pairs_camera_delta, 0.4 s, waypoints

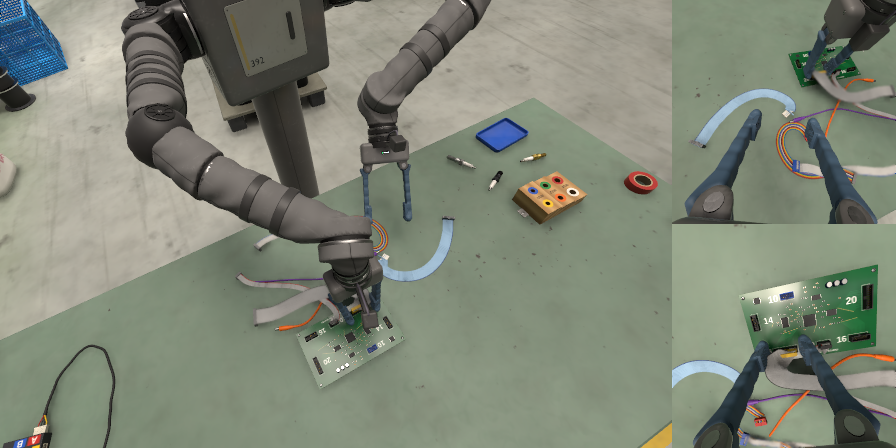R 53 181 671, 16 62 76, -89 42 -15, 46. L 117 -19 712, 10 97 24, -99 9 4, 70. Camera 692, -9 -56 -83

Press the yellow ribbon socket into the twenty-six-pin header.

R: position x=-2 y=-9 z=-15 rotation rx=+0.1 ry=+0.0 rz=+0.0 | L: position x=+0 y=+0 z=+0
